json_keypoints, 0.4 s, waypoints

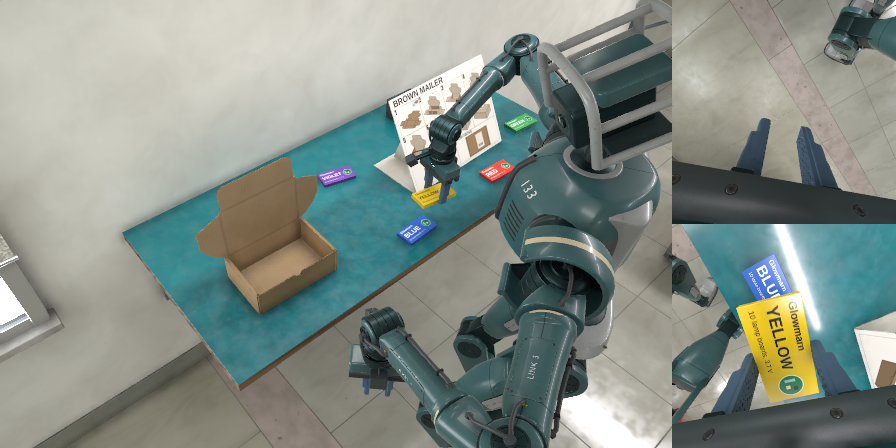R 327 -248 129, -1 -1 -100, 77 -64 0, 55. L 297 362 129, -2 1 -100, -97 -25 1, 30. Base. Camera 188 877 1128, 25 -65 -71, -93 -36 0
{"right": {"points": [327.8, -247.2, 249.1, 298.2, -223.9, 129.1, 355.9, -272.2, 129.1]}, "left": {"points": [298.8, 360.7, 249.4, 272.7, 355.2, 129.8, 321.2, 368.0, 129.1]}, "base": [0.0, 0.0, 0.000]}

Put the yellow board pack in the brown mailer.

{"right": {"points": [327.3, -247.3, 249.4, 301.4, -227.1, 129.3, 352.2, -269.8, 129.5]}, "left": {"points": [298.7, 360.6, 249.6, 272.4, 355.0, 130.0, 320.9, 367.8, 129.3]}, "base": [34.2, 56.0, -0.029]}
